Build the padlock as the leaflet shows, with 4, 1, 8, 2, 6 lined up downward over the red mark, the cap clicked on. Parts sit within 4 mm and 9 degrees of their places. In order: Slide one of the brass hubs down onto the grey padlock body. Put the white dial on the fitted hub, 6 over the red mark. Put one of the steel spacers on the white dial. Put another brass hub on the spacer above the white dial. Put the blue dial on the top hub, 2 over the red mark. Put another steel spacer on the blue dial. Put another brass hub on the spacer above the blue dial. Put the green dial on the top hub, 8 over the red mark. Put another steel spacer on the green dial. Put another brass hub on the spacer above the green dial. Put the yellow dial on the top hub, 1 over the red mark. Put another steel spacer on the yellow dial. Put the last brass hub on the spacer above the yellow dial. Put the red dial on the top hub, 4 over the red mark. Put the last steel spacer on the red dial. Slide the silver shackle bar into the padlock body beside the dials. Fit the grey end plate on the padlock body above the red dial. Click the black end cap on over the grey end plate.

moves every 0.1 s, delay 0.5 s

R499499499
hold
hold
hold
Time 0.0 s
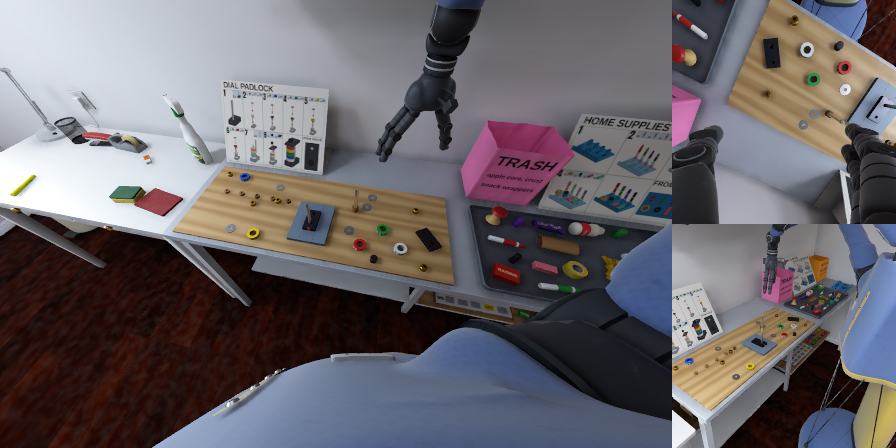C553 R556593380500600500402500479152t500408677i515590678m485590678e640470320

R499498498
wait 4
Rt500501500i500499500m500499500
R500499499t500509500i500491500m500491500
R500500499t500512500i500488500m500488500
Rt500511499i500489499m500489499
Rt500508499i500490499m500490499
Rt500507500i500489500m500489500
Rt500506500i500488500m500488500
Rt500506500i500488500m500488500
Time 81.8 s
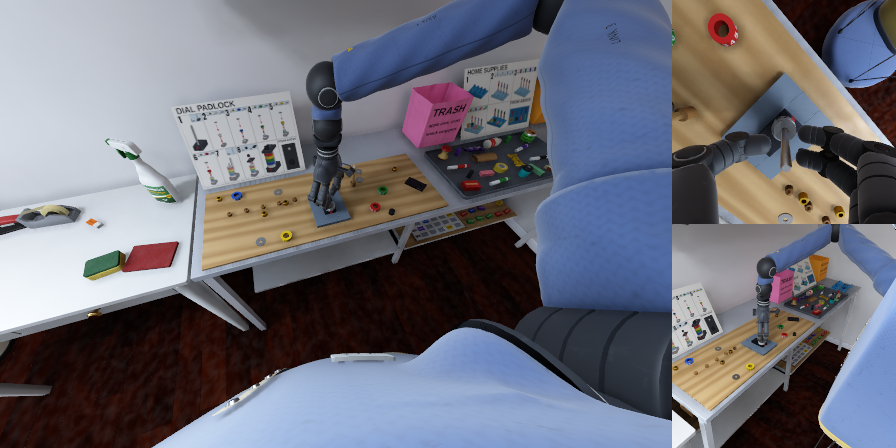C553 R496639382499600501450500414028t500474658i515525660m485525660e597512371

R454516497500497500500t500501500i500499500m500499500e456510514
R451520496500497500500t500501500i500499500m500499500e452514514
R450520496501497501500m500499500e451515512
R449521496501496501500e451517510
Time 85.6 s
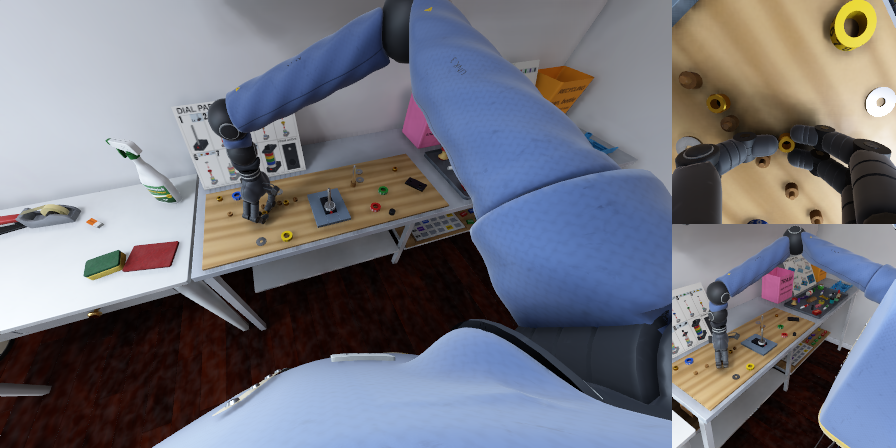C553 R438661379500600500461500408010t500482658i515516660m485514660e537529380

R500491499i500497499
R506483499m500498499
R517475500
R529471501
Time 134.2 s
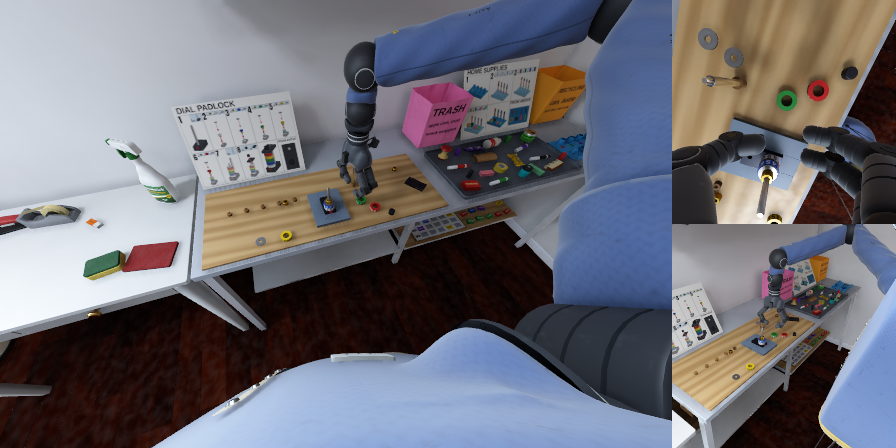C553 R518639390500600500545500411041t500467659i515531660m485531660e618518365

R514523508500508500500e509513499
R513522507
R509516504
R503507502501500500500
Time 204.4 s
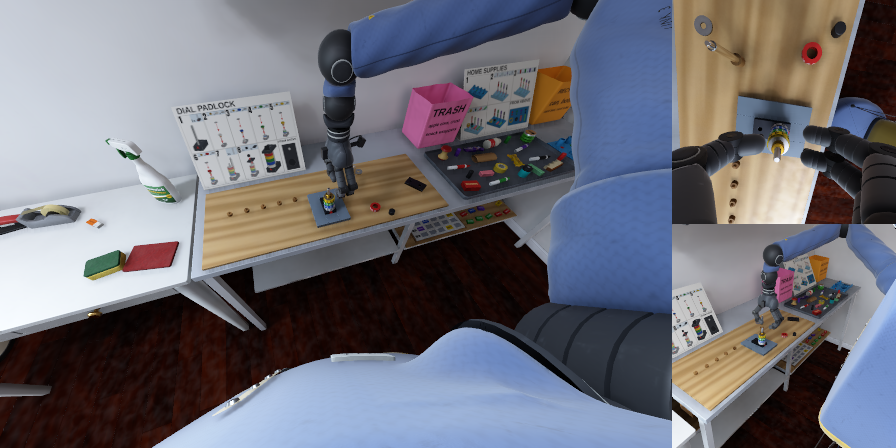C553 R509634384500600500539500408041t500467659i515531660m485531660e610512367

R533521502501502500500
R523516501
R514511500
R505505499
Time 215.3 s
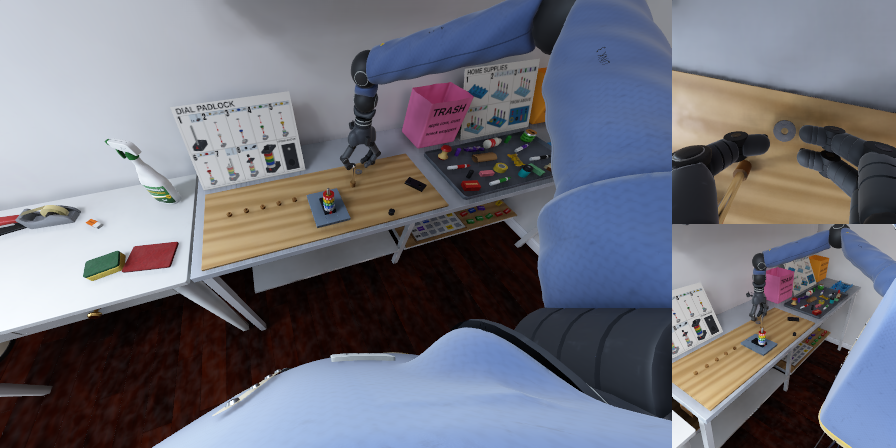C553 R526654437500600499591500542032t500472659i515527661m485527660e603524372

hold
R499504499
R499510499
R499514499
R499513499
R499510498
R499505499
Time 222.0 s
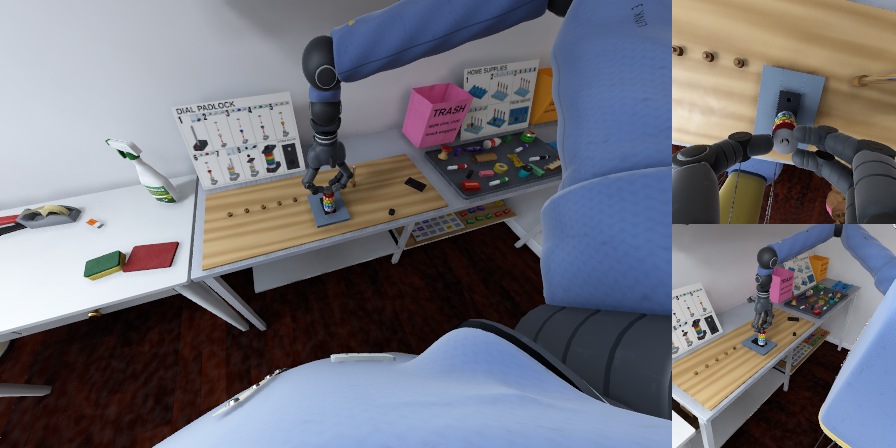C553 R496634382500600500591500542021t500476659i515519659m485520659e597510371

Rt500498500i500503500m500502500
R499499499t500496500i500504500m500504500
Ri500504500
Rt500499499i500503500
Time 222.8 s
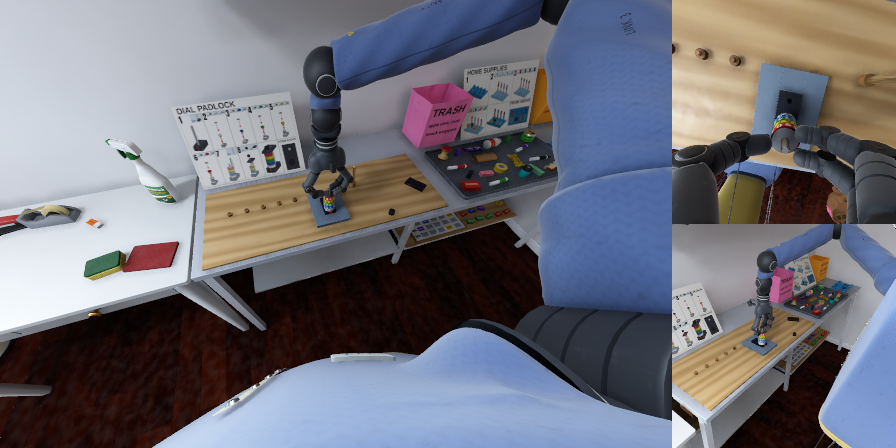C553 R496638382500600500591500542027t500473659i515523660m485523660e596512372

R500480499500501500500t500506500i500496500m500496500
R501474501500507500500
R502476504500515500500i500496500m500495500
R505484508500524500500t500500499i500499500m500499500
R507491511500530500500t500501500i500499500m500499500
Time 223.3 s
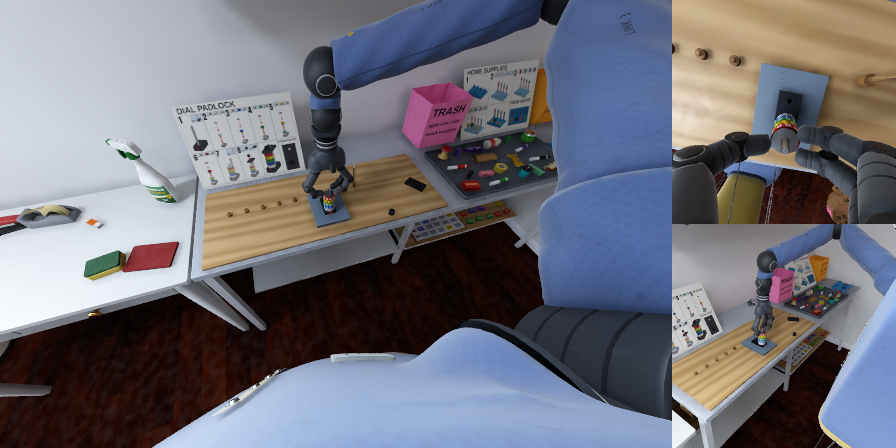C553 R496636382500600500591500542029t500473658i515524660m485524660e596511371

R508497512500533500500t500499500e509506499
R507499512500534500500t500501500e504496497
R507500511500534500500i500499500m500499500e500491496
R507499510500534499500e503497498
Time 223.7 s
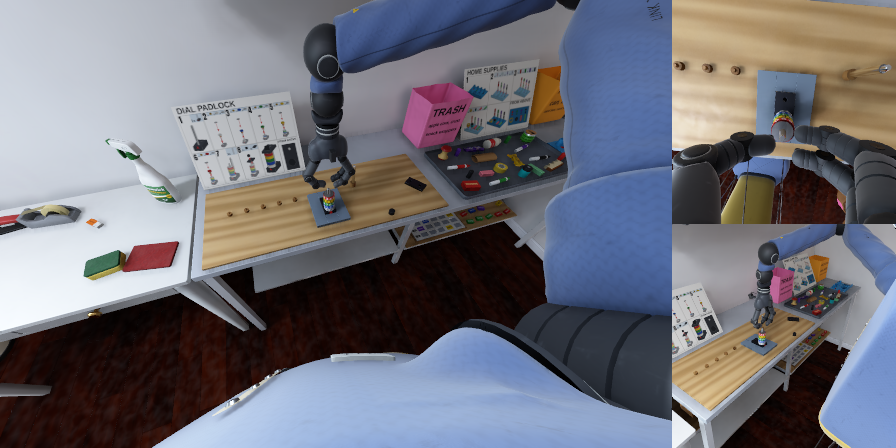C553 R497628384499600500597501523019t500479658i515520660m485520660e600507369

R506500509499534500500e506506500
R506500509499534500500
R507500509500534500500
R506500509500533500500
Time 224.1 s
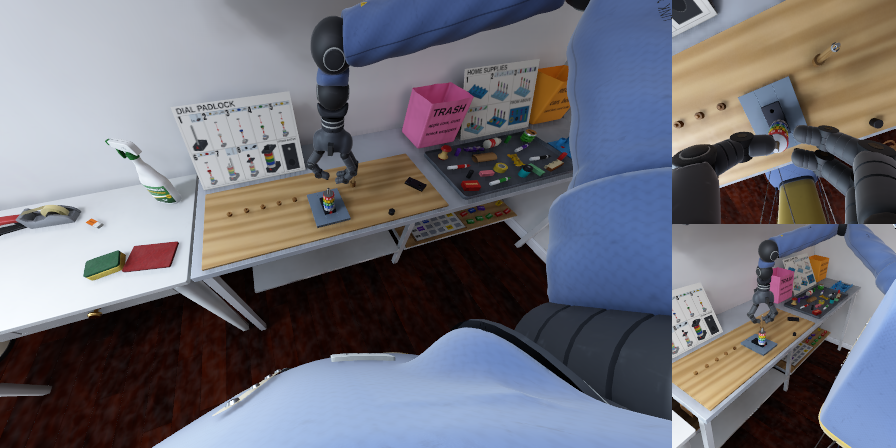C553 R501627389499600500597501474018t500479658i515520660m485520660e602506367

R505499509500533500500e505509501
R505499508500534500500e504505500
R505499508500534499500e501492497
R506500508500534500500e500493497
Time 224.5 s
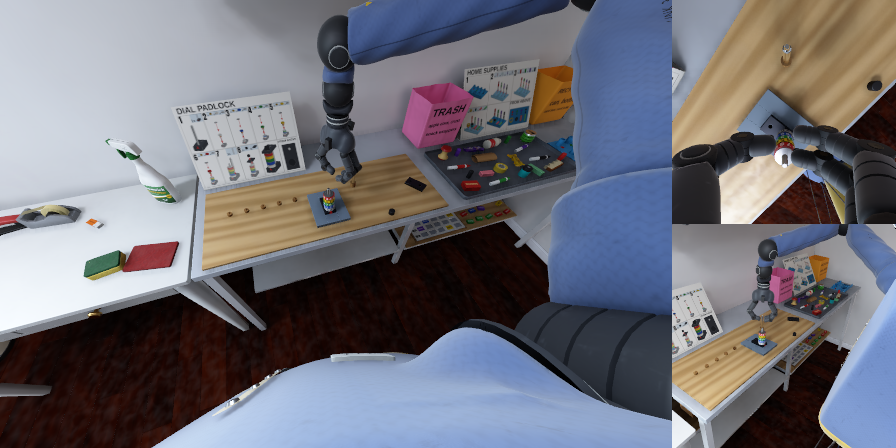C553 R504628394499600500572501431017t500479658i515519659m485519660e605509367

R506499509500533500500e504501499
R506500509499534500500e507509501
R506500509499534500500e506510501
R506500508500534500500
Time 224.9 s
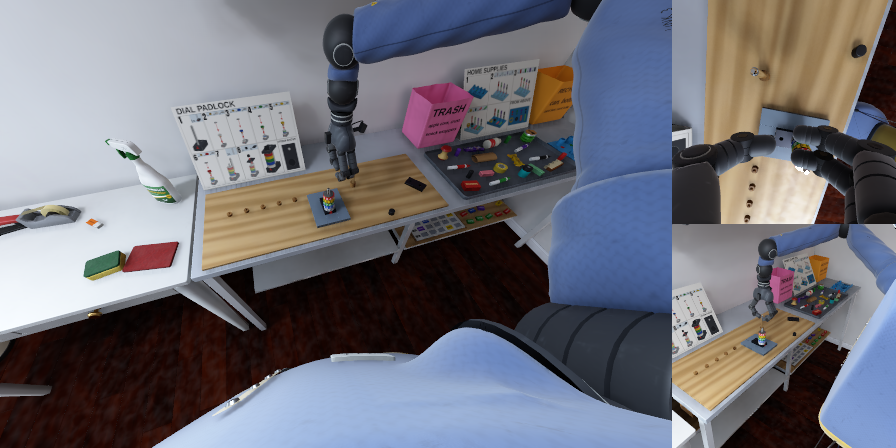C553 R506628398499600500531500405017t500479658i515519659m485519660e606509367

R506499508500534500500
R505499509499533500500e504507501
R506500509499533500500e499493498
R506500509499534500500e499493498
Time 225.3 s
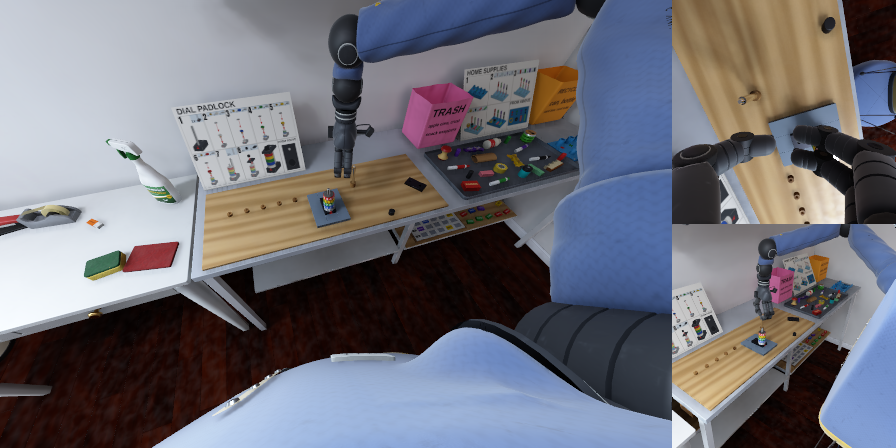C553 R509629402498600500482499402017t500479658i515519659m485519660e608510367

R506499510500534500500
R507499511500534500500
R508500511499533500500
R508501511499533500500e505510501
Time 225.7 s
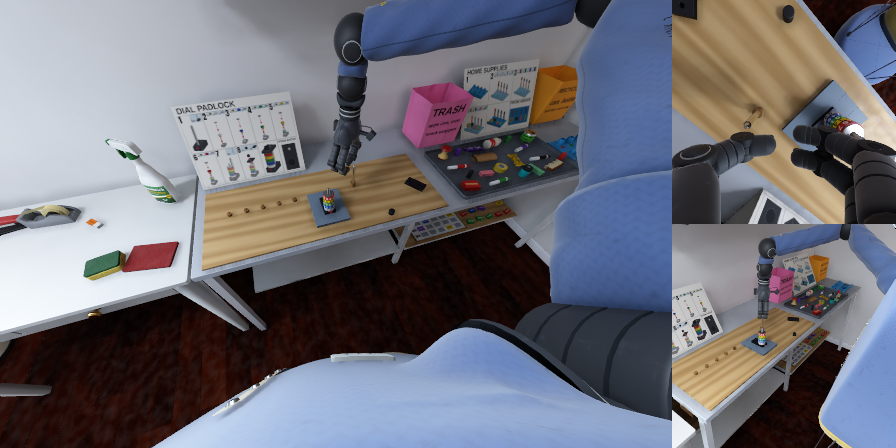C553 R512629406498600500438498422017t500479658i515519659m485519660e609511366

R507501512499534500500e504509501
R508501512499532500500e502503500
R508503512500524500500e499498500
R506503510500514499500e497496500
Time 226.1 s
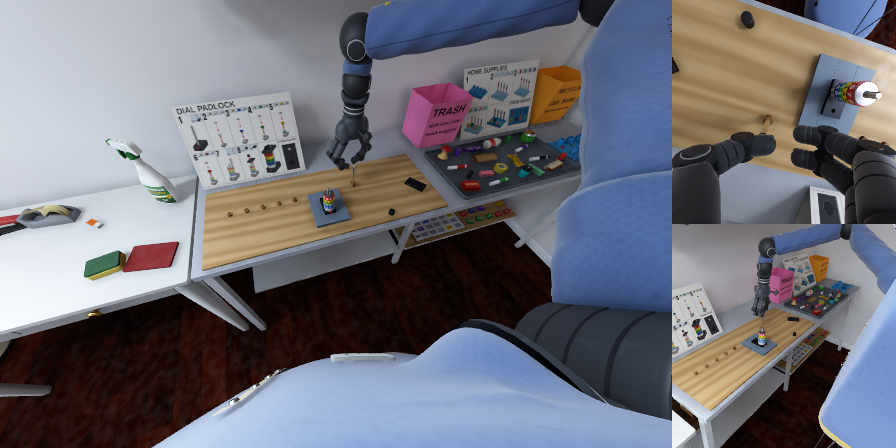C553 R515630411498600500408498461017t500479658i515519659m485519660e612514366

R503502505e497499501
Re500501500
R500498499
hold
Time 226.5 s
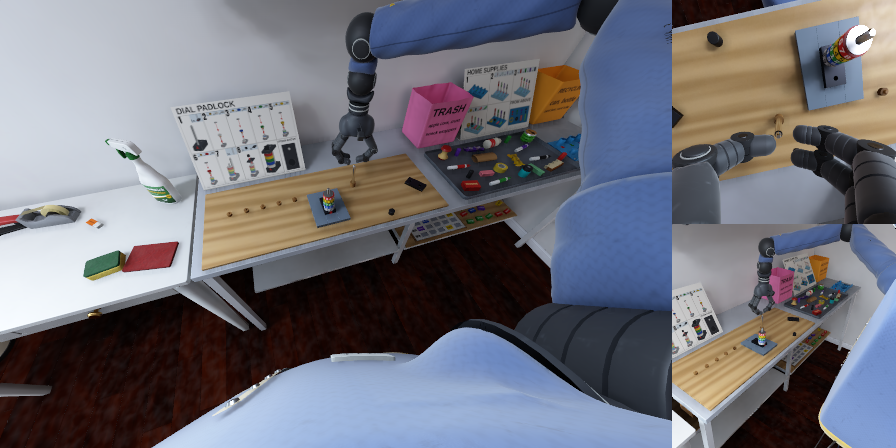C553 R519631416497600500400497504017t500479658i515519659m485519660e613514366

hold
hold
hold
hold
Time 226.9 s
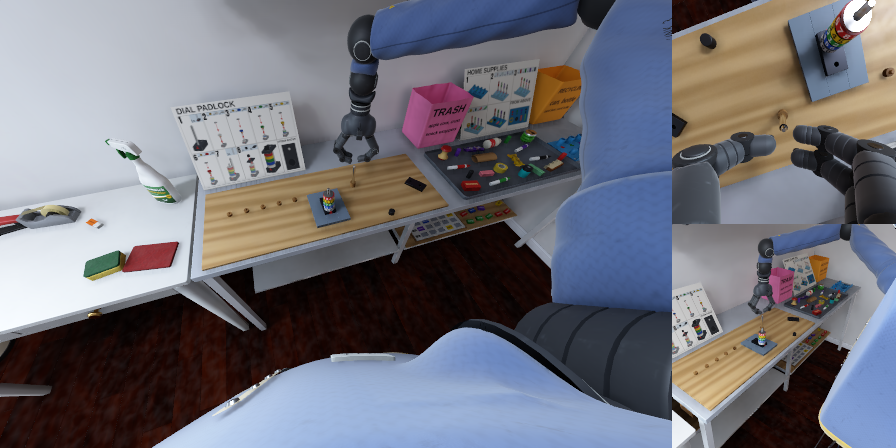C553 R520632418498600500400498509017t500479658i515519659m485519660e612513366

R499506499
R499513499
R499519499
R499520500
R499518499
R500512499e500507502
R500505498
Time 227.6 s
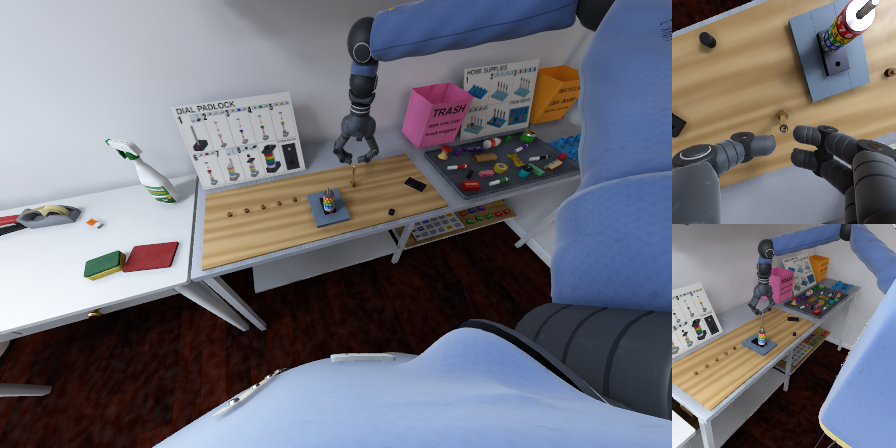C553 R520635418498600500400498509017t500479658i515519659m485519660e611515367

hold
hold
hold
Rt500503501i500497501m500496501
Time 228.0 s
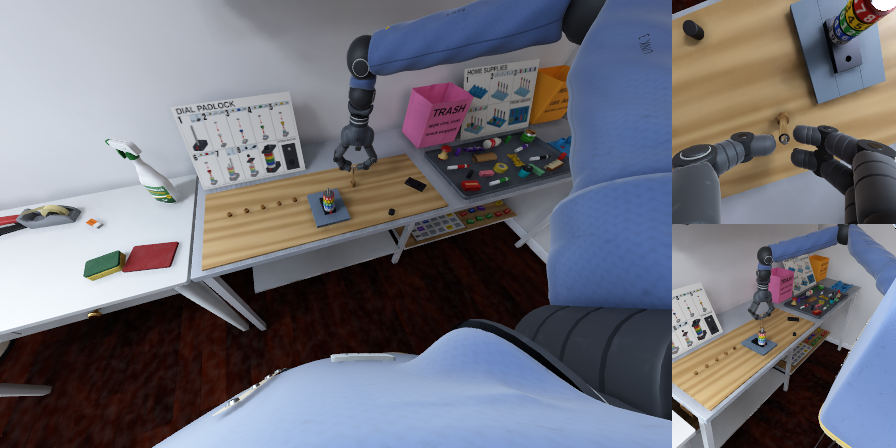C553 R520642418498600499400498509017t500479658i515519659m485519660e611519368

Rt500504501i500496501
Rt500504500i500495500m500495500
Rt500504500i500495500m500495500
Rt500504500i500495500m500495500
Rt500504500i500495500m500495500
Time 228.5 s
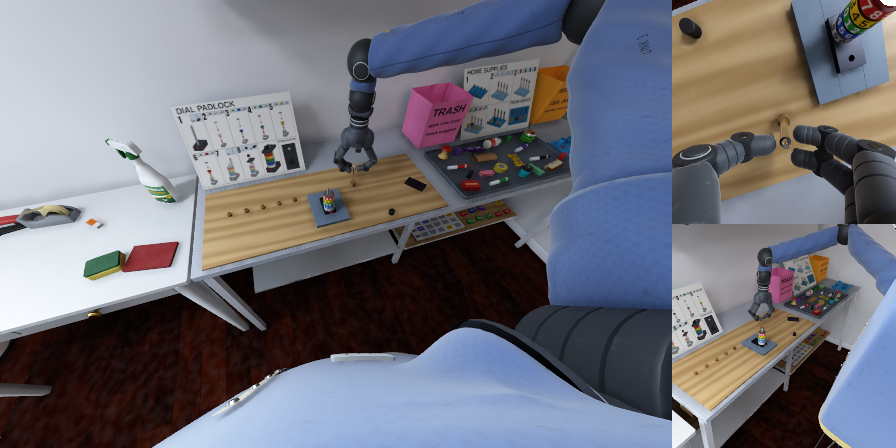C553 R520643418498600500400498509017t500479658i515519660m485519660e611519368

Rt500499500i500500499m500495500
Rt500500499i500498499m500499500
Rt500502498i500497498m500499499
Rt500505497i500495498m500499498
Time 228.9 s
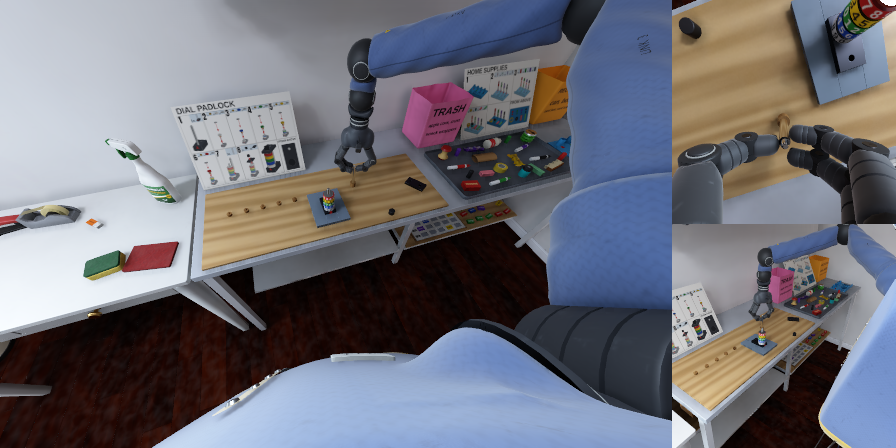C553 R520643418498600500400498509007t500484659i515514660m485513660e611519368

R499498499
R498493498t500505498i500495498m500498499
R495488496
R484487488
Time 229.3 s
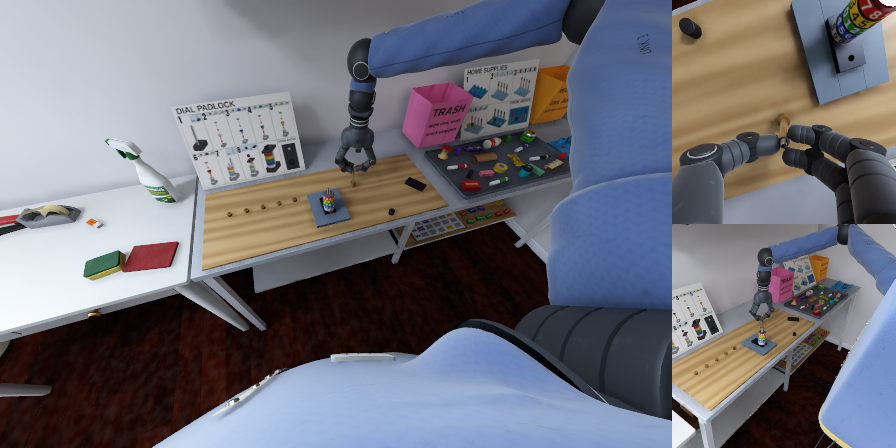C553 R520643418498600500400498509004t500485659i515513660m485509660e611519368

R472490479i500494497
R463494472e480497507
R459496469e476496508
R460496470e477498508
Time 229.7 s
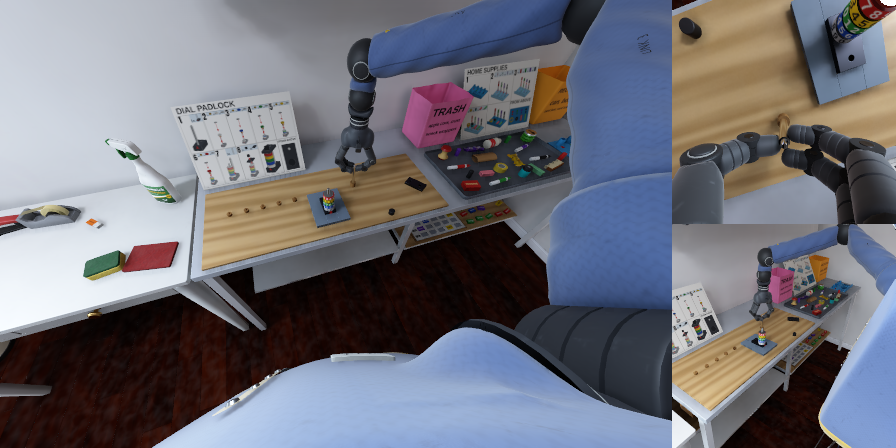C553 R519641418498600500400498509002t500486659i515513661m485508658e611518368

R465496474e478501508
R475497480e484502506
R483497487e490503504
R492498493e495503502
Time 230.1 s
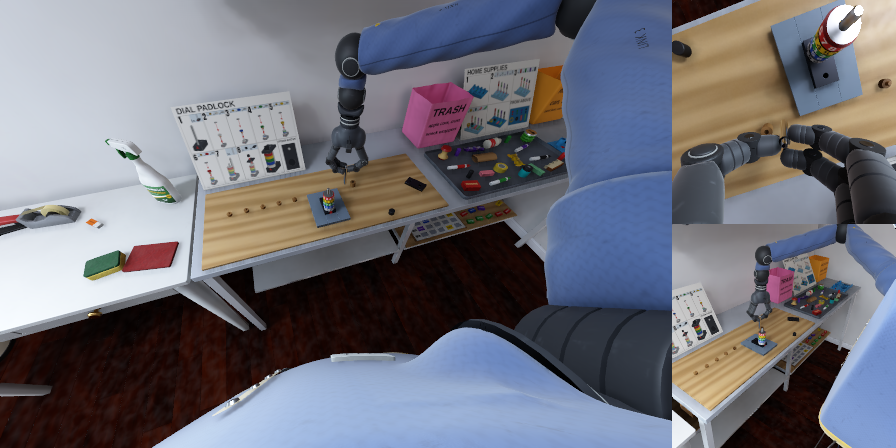C553 R507638409498600500400498509001t500486659i515513661m485507658e603516370

Re499503501
hold
hold
R499499498
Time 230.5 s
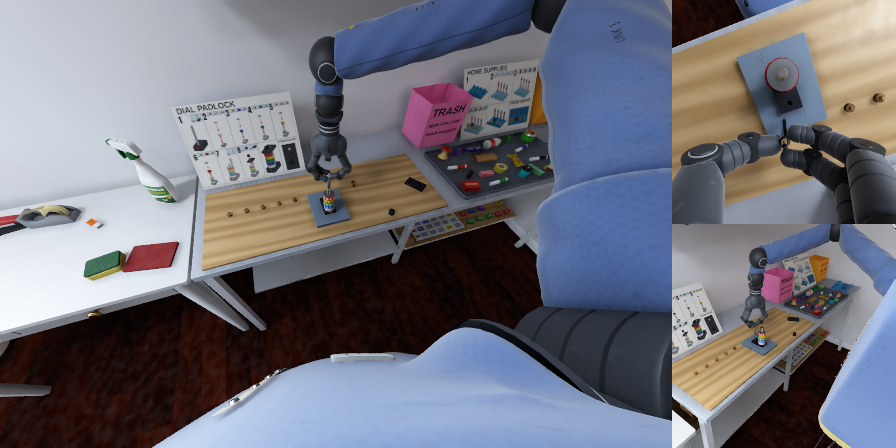C553 R495638400498600500400498509001t500486659i515513661m485507658e595515373

hold
hold
hold
hold
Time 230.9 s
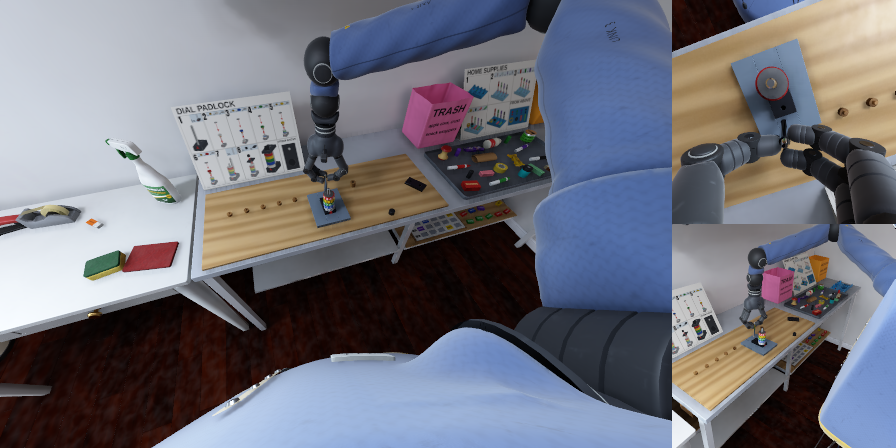C553 R494638399498600500400498509001t500486659i515513661m485507658e595515373

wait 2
R499500493499500500500
R499502487498500499500
R499503486498500499500
R499504490
R500505495
R500504498
R499502499
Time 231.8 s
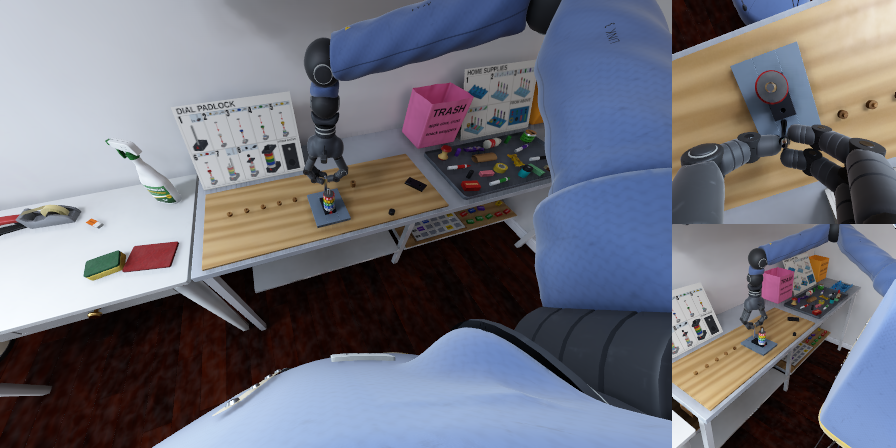C553 R494638396498600498400498509001t500486659i515513661m485507658e595516373

hold
hold
hold
R499500498e498499500
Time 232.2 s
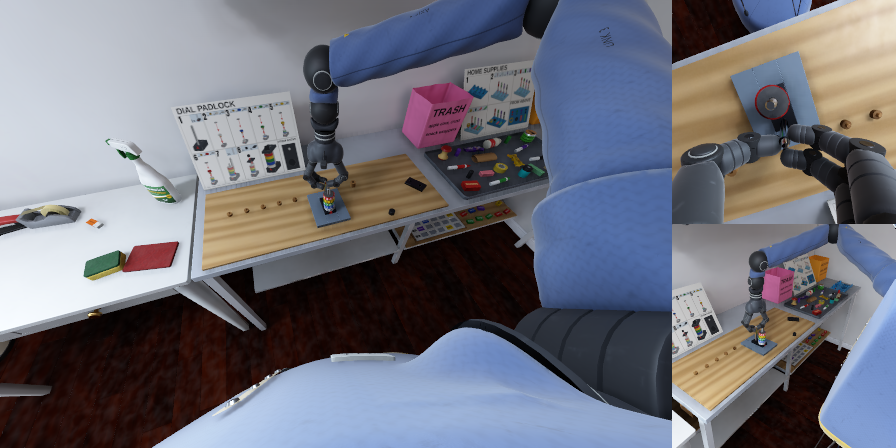C553 R494641394498600497400499509001t500486659i515513661m485507658e595518374

R499502498t500503499
Rt500501499i500498499
Rt500499500i500501500m500501500
Rt500498500i500502500m500503500
Rt500496500i500504500m500504500
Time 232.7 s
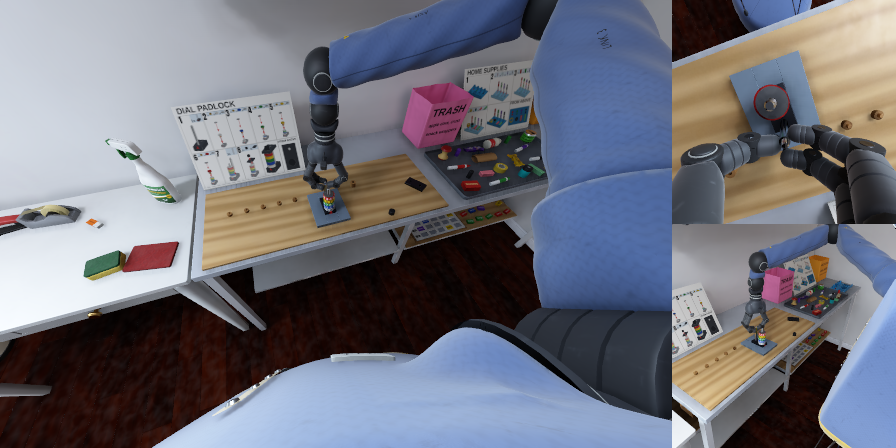C553 R494641394498600497400499509001t500486659i515513661m485507658e594518374

Rt500495500i500505500m500505500
Rm500509501
Ri500502499
Rm500506501
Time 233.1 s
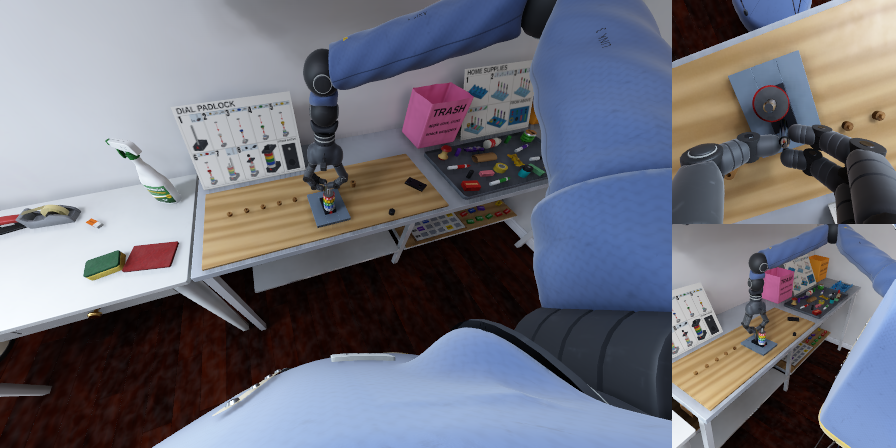C553 R494642394498600497400499509004t500485659i515515661m485508658e594517374

Rm500503501
hold
hold
R500490499
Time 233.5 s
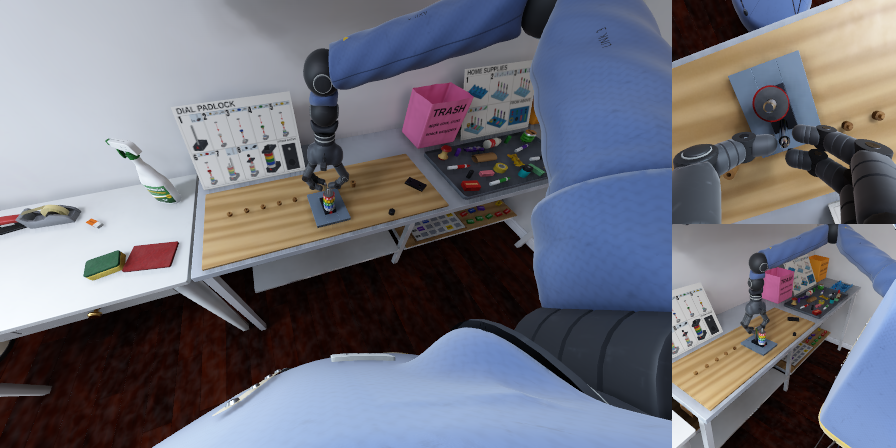C553 R493642394498600497400499509015t500480659i515519661m485516659e594517374

R500480499t500496499i500504500m500504500
R499469499t500488500i500512500m500512500
R501466499t500486501i500514500m500514500
R510473501500498499500i500510500e511485492
R522487504500495499500e517492492
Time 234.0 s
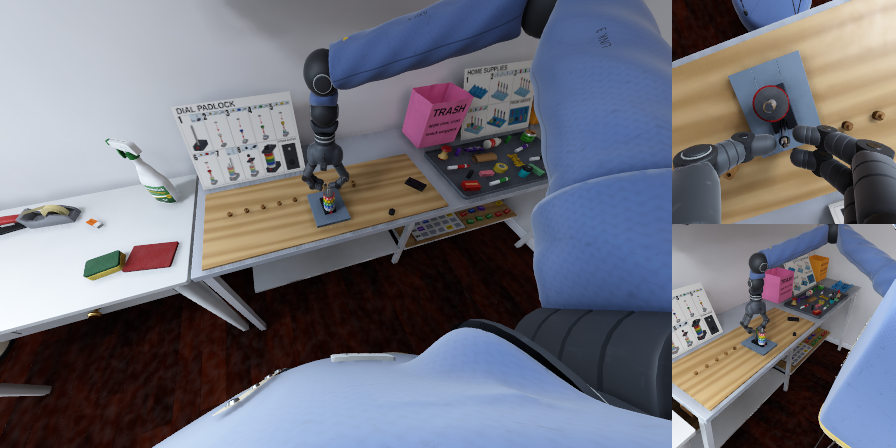C553 R494642394498600497400499509016t500480659i515519660m485519660e594517374

R536501508500491500500e528502491
R545509511500487500500t500500499e535506489
R550512512500485500500e537508488
R549511512501484500500e536508487
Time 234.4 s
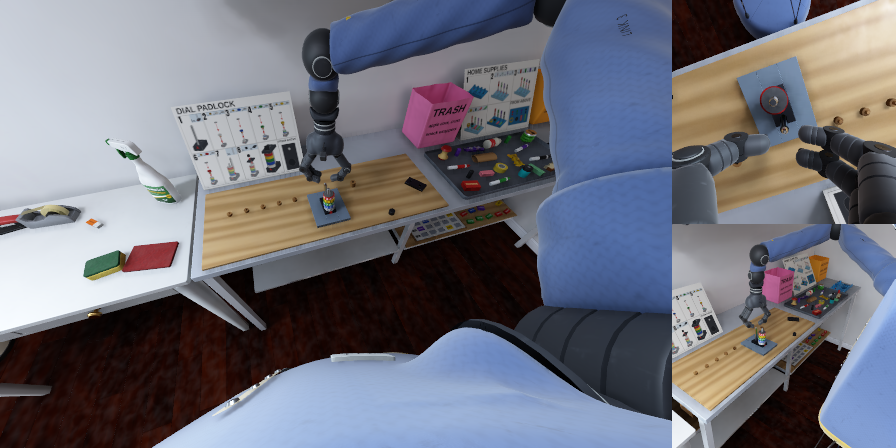C553 R494630394498600498400498509039t500468659i515530660m485530660e597510371

R549512512501483500500e535508486
R548512511501482500500e534508485
R548511511501482500500e532508485
R550512512502481499500e531508485
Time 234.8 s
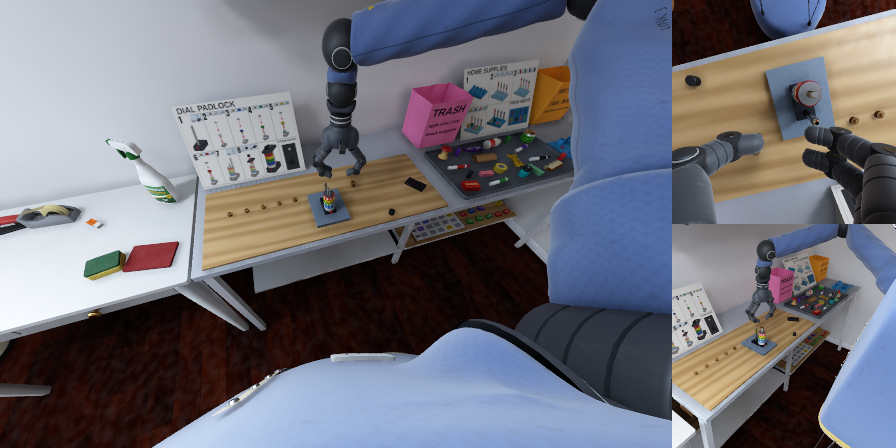C553 R510631398499600497400499494045t500465659i515533660m485533660e611511366

R550513512502481499500e531509484
R550512511501482499500e529509484
R550512511501482499500e527509484
R549511512501483500500e525508484
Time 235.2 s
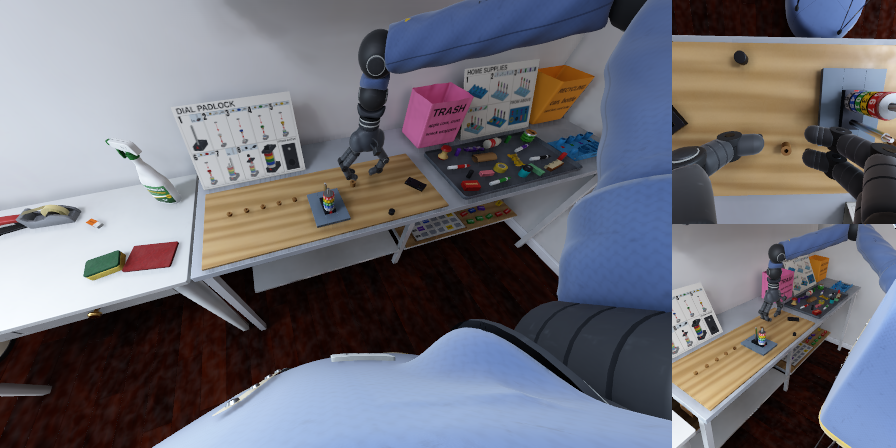C553 R531637403499600498405498469045t500465659i515533660m485533660e626514359

R549512512501484500500e527512483
R548511512502486499500e527523485
R544511510501488499500e525524486
R537510508501491499500e518516489
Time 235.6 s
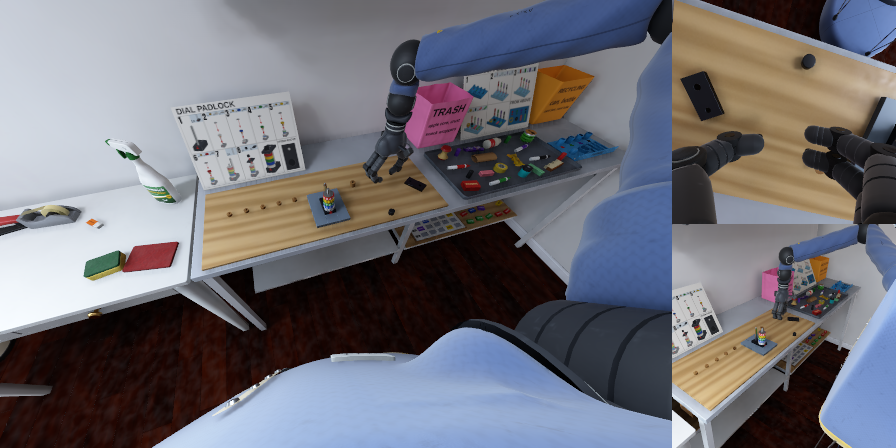C553 R552642409499600499417499444045t500465659i515533660m485533660e638517352

R526509505501494499500e511510493
R515507503e505506497
R506503501
hold
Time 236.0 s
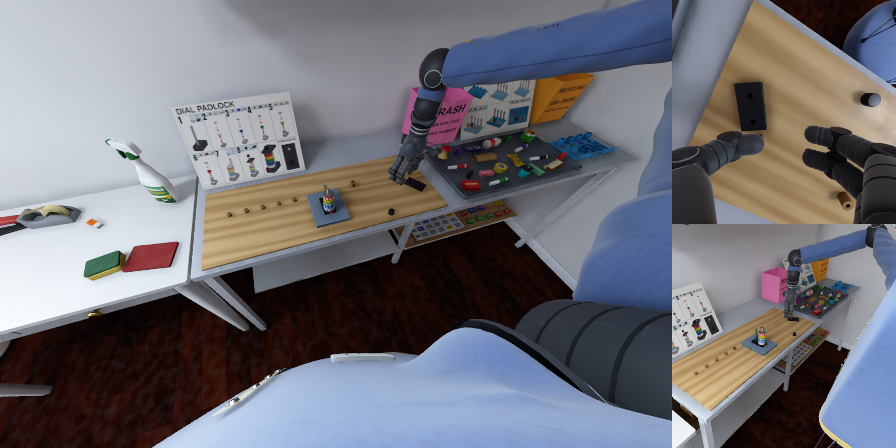C553 R573648414500600499432499427045t500465659i515533660m485533660e649524345

R499498499
hold
hold
hold
